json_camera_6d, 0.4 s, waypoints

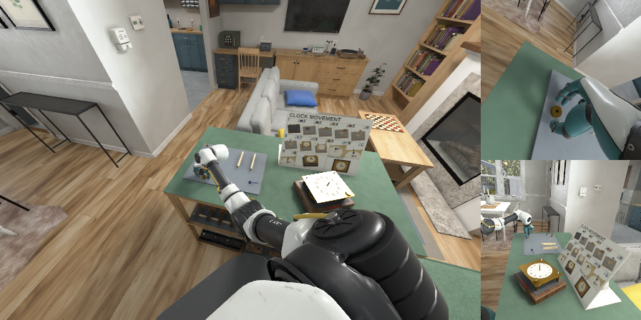R -193 83 848, 0 69 72, -89 -33 32, 37, tips 15 21 124, 24 73 126, 6 73 125, -10 40 66, -21 39 60. Base. Head -35 46. Camera 698, 0 -69 -72
{"arm": {"position": [-0.193, 0.083, 0.848], "rotation": [-0.463, 0.639, -0.615, -0.887, -0.331, 0.323], "gripper": 0.037, "thumb": [0.015, 0.021, 0.124], "index": [0.024, 0.073, 0.126], "middle": [0.006, 0.073, 0.125], "ring": [-0.010, 0.040, 0.066], "little": [-0.021, 0.039, 0.060]}, "base": [0.000, 0.000, 0.000], "head": [-0.619, 0.800]}

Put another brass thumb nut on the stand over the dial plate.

{"arm": {"position": [-0.193, 0.087, 0.853], "rotation": [-0.463, 0.638, -0.616, -0.886, -0.334, 0.321], "gripper": 0.038, "thumb": [0.015, 0.020, 0.124], "index": [0.024, 0.073, 0.126], "middle": [0.006, 0.073, 0.125], "ring": [-0.010, 0.040, 0.066], "little": [-0.021, 0.039, 0.059]}, "base": [0.000, 0.000, 0.001], "head": [-0.618, 0.800]}
